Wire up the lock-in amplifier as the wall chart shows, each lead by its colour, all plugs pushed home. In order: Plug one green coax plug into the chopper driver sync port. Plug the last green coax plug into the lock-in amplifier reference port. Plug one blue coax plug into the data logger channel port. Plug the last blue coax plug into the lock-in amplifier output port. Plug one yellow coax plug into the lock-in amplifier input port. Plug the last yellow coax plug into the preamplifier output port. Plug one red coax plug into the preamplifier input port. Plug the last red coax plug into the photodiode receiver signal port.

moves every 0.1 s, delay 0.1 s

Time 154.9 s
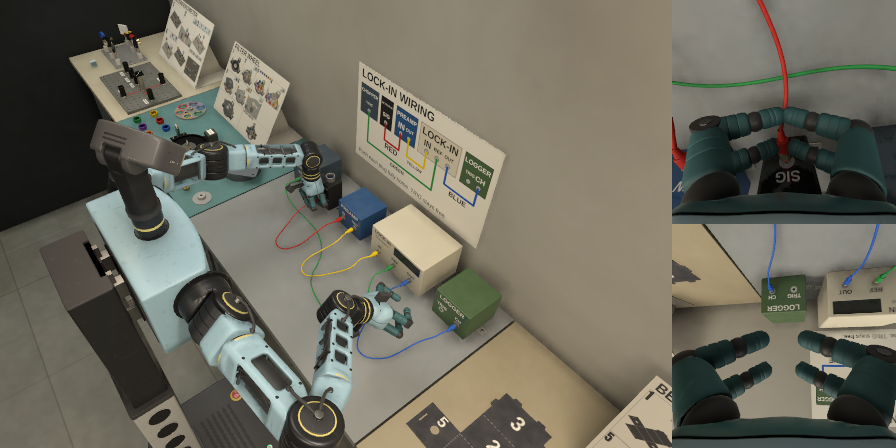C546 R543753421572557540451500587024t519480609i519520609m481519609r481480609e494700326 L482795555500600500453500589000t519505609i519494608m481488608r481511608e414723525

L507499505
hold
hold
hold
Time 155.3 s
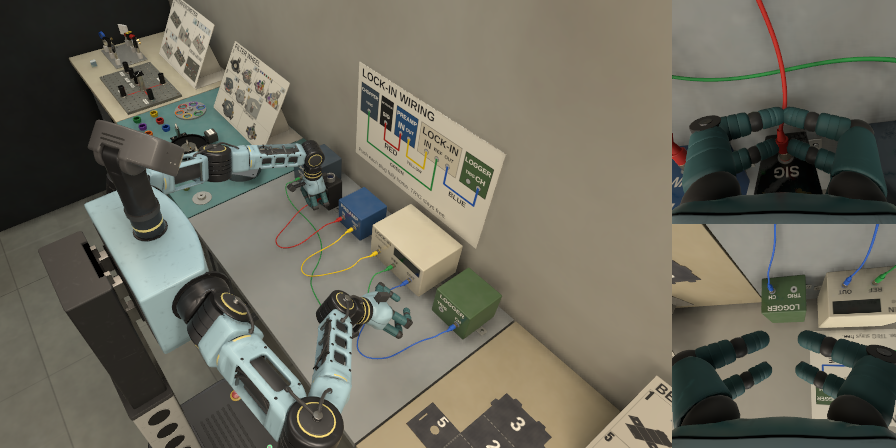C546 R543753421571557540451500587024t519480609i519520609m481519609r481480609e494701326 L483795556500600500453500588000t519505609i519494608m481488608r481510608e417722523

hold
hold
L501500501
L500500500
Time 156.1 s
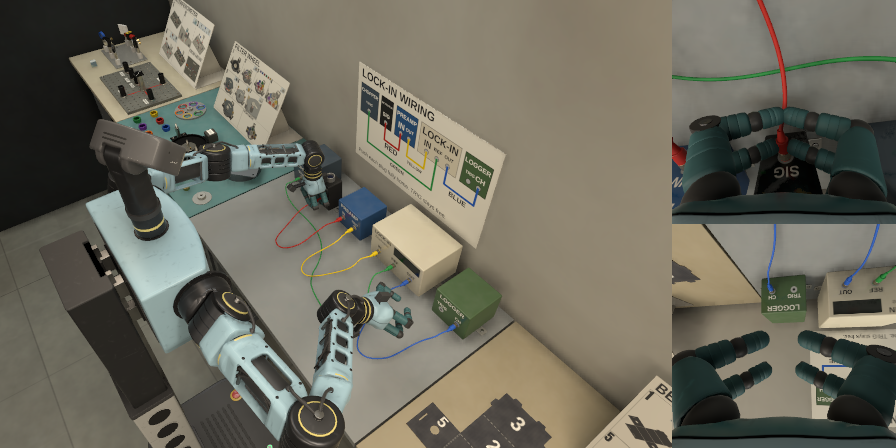C546 R544753421571557540451500587024t519480609i519520609m481519609r481480609e494700326 L483795556500600501454499589000t519505609i519494608m481488608r481510608e415723524

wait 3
Lt500491492i500513488m500514488r500487489
Lt500500497i500503495m500506495r500495495
Lt500510500i500491500m500496500r500505500
Lt500511501i500487501m500492501r500509501
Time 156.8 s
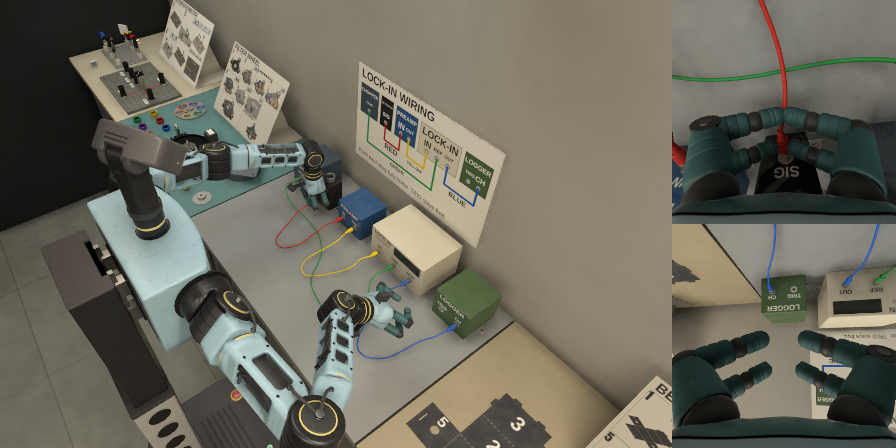C546 R543753421571557540451500587024t519480609i519520609m481519609r481480609e494700325 L483794556500600500453500588000t519506608i519494607m481488608r481511608e415722524

Lt500513501i500486502m500492501r500509501
Lt500507501i500492502
Lr500502500
L499500500m500499500
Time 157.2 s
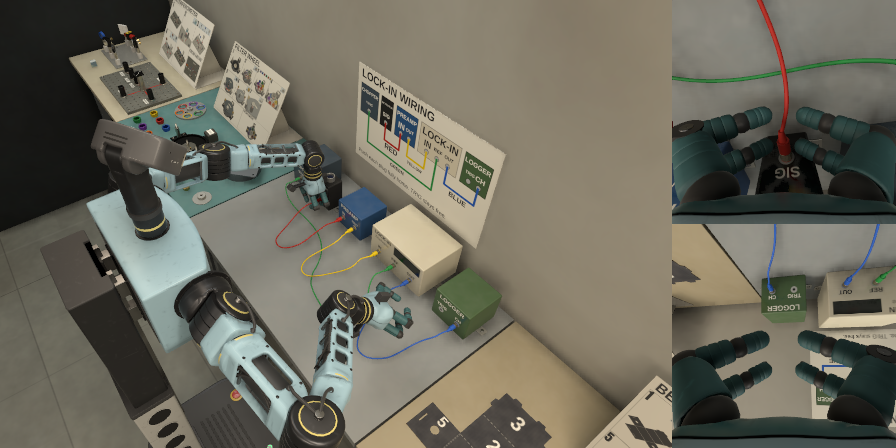C546 R543753421571557540451500587024t519480609i519520609m481519609r481480609e494700325 L483794556500600500453500589023t519519609i519481609m481480609r481520609e414723524

hold
Lm500501500
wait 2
L498497499
L497493498
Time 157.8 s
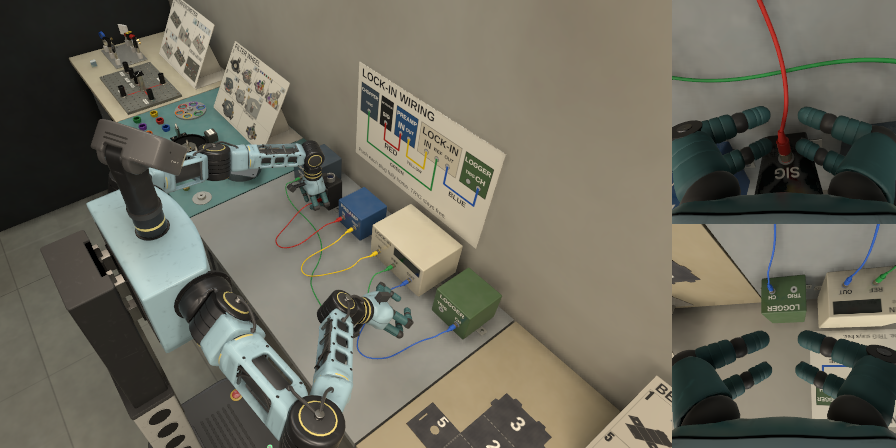C546 R543753421571557540451500587024t519480609i519520609m481519609r481480609e494700325 L483795556500600500453500589023t519520609i519480609m481481609r481520609e415723524

L495485497e493492509
L493474496
L488467495501500498500
L481464495504500495500
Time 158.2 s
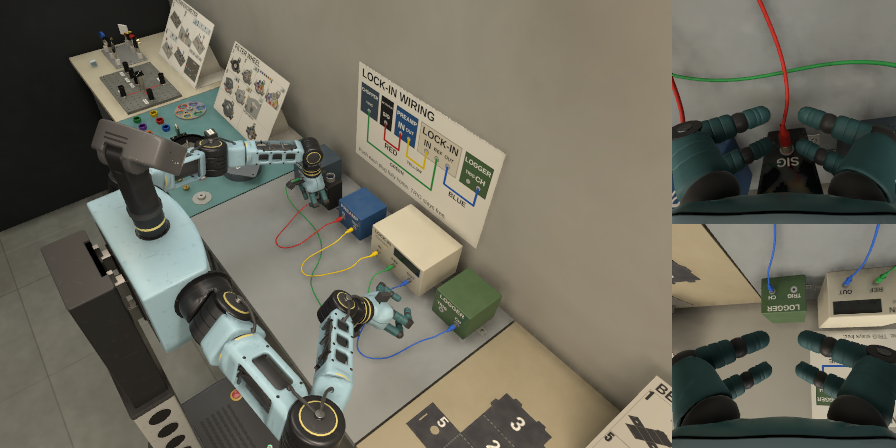C546 R543753421571557540451500587024t519480609i519520609m481519609r481480609e494700325 L482788555500600501453499588023t519520609i519480609m481481609r481520609e410720528

L471463496510500489500
L459461496516500483500
L448459496522500477500
L440456495526500473500
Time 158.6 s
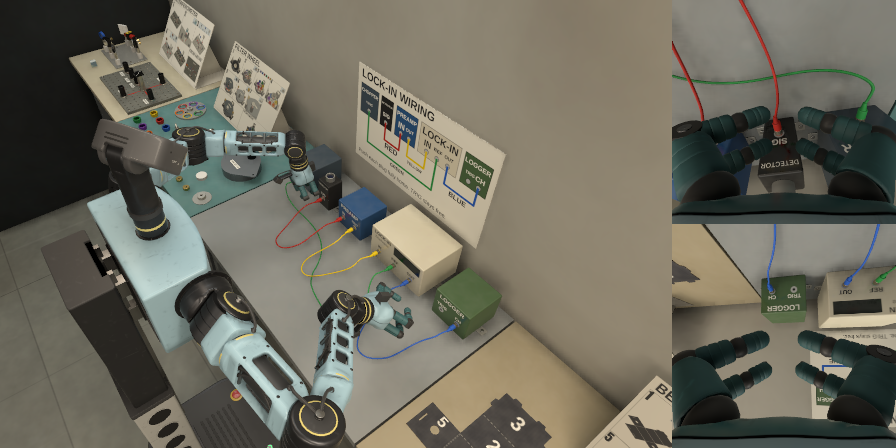C546 R543753421571557540451500587024t519480609i519520609m481519609r481480609e494700325 L472777555515598517453492588023t519520609i519480609m481481609r481520609e388716537

L436454494528500470500
L435452493529500469500
L439453493527501471500
L445456493525501473500
